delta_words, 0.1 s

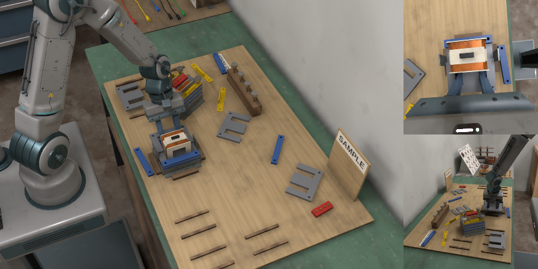R -99 1070 927, 15 94 -30, -92 3 -38, 38. Base. Camera 1138, 0 76 66, 100 1 0

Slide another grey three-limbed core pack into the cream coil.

R down 1 open 15 B500500500
